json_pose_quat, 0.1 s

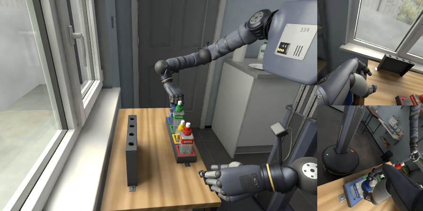R 448 -275 123, 1 0 -100, -47 88 0, 30, tips 15 21 124, 24 68 126, 6 65 126, -10 40 66, -21 39 60. L 532 223 178, 16 -80 -57, -98 -19 0, 16, tips 15 -25 124, 15 -69 125, 6 -43 74, -10 -40 66, -22 -39 60. Camera 776 546 556, -25 -86 -44, -97 26 3
{"right": {"position": [0.448, -0.275, 0.123], "rotation": [0.003, -0.243, 0.970, 0.000], "gripper": 0.030, "thumb": [0.015, 0.021, 0.124], "index": [0.024, 0.068, 0.126], "middle": [0.006, 0.065, 0.126], "ring": [-0.010, 0.040, 0.066], "little": [-0.021, 0.039, 0.060]}, "left": {"position": [0.532, 0.223, 0.178], "rotation": [0.293, 0.686, -0.563, 0.357], "gripper": 0.016, "thumb": [0.015, -0.025, 0.124], "index": [0.015, -0.069, 0.125], "middle": [0.006, -0.043, 0.074], "ring": [-0.010, -0.040, 0.066], "little": [-0.022, -0.039, 0.060]}}

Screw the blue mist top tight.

{"right": {"gripper": 0.013, "thumb": [0.016, 0.040, 0.121], "index": [0.023, 0.057, 0.123], "middle": [0.006, 0.060, 0.123], "ring": [-0.010, 0.040, 0.064], "little": [-0.021, 0.039, 0.058]}, "left": {"gripper": 0.015, "index": [0.015, -0.068, 0.125], "little": [-0.021, -0.039, 0.059]}}
